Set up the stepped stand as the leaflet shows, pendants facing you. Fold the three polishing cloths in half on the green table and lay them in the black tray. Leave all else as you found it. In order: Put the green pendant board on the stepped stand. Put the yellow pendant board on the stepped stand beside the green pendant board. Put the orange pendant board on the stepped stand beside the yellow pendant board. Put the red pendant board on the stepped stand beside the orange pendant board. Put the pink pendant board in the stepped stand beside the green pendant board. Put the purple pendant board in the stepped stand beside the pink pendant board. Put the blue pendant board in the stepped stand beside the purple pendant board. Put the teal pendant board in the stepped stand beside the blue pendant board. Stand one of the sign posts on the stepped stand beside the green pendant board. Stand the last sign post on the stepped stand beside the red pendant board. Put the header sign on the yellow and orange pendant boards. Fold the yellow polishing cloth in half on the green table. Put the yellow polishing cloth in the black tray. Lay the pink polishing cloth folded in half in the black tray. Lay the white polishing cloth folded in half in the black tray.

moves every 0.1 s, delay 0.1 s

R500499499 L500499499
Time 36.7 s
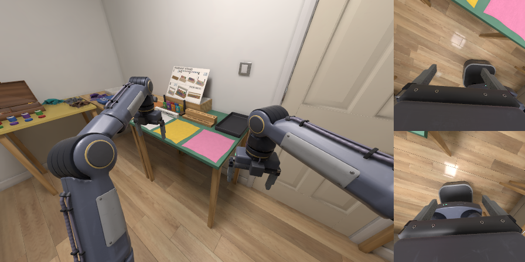C532 R542594320500600500597500475110e576539249 L447588379500600500597500476110e440548303 E514532

E496510
E487534
E475564
E467584
E468582
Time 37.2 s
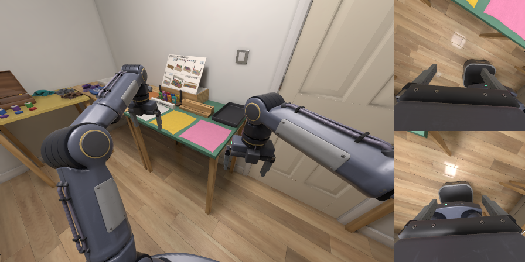C538 R538592322500600500598500479110e575537253 L441585377500600500598500479110e437546302 E512538

E478557
hold
hold
hold
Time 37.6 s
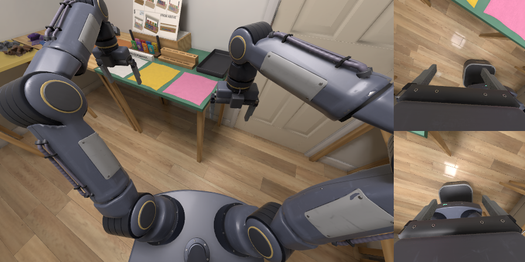C554 R528586330500600500600500490110e572532265 L425580374500600500600500490110e429541298 E505554

hold
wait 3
R501498499 L501497499
R501494499e500494500 L501493499e500494500
R500489499e500488500 L500489499e500488500
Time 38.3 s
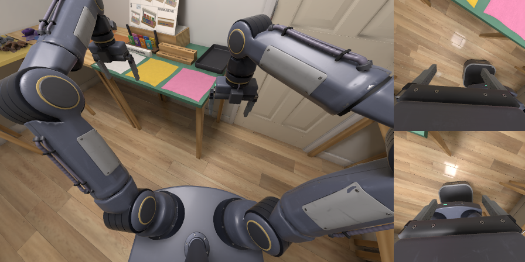C555 R528586330500600500600500491110e572531266 L424579374500600500600500491110e429540298 E505555

R500484499e500483501 L500484499e500483500
R500481499e500481501 L500481499e500481500
R501476499e500478500 L501476499e500479501
R500473499e499478500 L500473499e501479502
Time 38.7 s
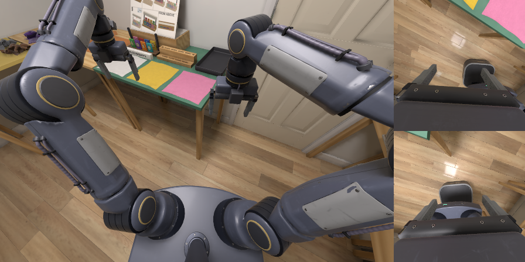C555 R527586330500600500600500491110e572531266 L424580374500600500600500491110e429540298 E505555

R500472499e499478501 L500471499e501479502
R500476499e500479501 L501476499e501479501
R501479499e500479501 L501478499e500479501
R501479499e500479500 L501478499e500479501
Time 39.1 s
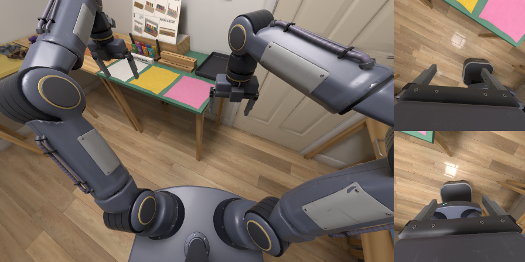C555 R527584330500600500600500491110e572530266 L424578374500600500600500491110e429539298 E505555

R500477499e500478500 L500477499e500478501
R500477499e500478500 L500477499e500478501
R500478499e500478500 L500478499e500478500
R501478499e500478500 L500478499e500479500
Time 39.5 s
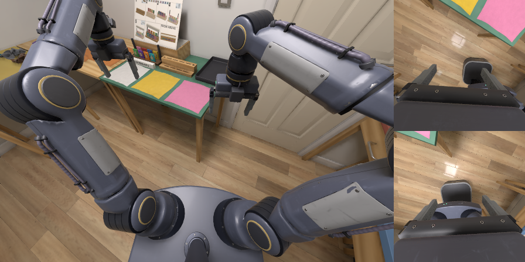C555 R527584330500600500600500491110e572531266 L425578374500600500600500491110e429541298 E505555

R500478499e500478500 L501478499e500478500
R500478499e500478500 L501477498e500478500
R500477499e500478501 L500476498e500478501
R501477499e500478500 L500477499e500478501
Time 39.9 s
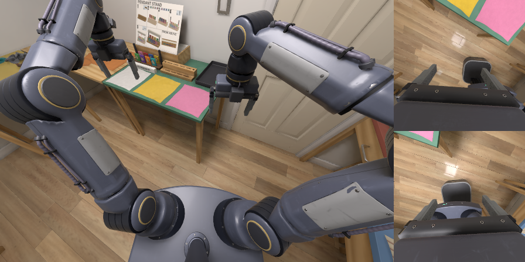C555 R527585330500600500600500491110e572531266 L425578374500600500600500491110e429540298 E505555

R501478499e500478500 L500478499e500479501
R500478499e500478500 L501477499e501479501
R500477499e500479501 L501477499e501479501
R501480499e500479500 L501480499e500479500
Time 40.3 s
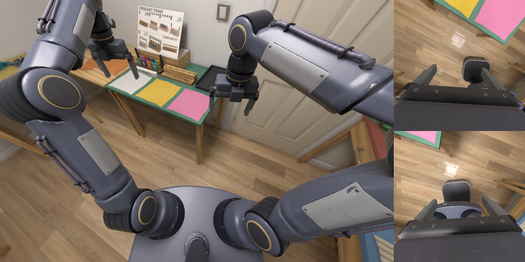C555 R527584330500600500600500491110e572531266 L424578374500600500600500491110e429541298 E505555

R501479499e500478500 L500478499e500479500
R500478498e500479500 L500477498e500479501
R500477498e500479501 L500477499e500479501
R501478499e500479501 L501478499e500479501
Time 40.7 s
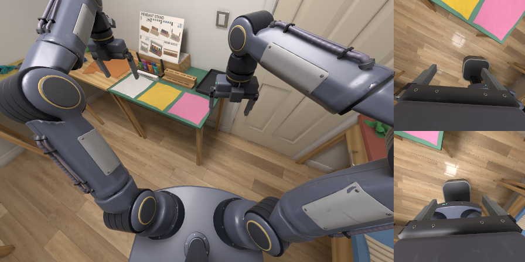C555 R527585330500600500600500491110e572531266 L424578374500600500600500491110e429540298 E505555

R501478499e500478501 L501478499e500478500
R500479499e500478500 L501478498e500478500
R500481499e500478500 L500480498e500478500
R500484499e500479500 L500484499e499479499
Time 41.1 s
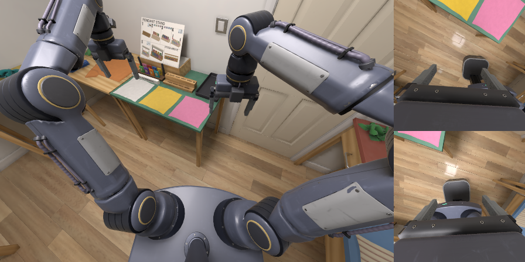C555 R528585330500600500600500491110e572531266 L425578374500600500600500491110e429540298 E505555

R501488499e500485500 L500489499e499485499
R501494498e500493500 L500494499e500493500
hold
hold
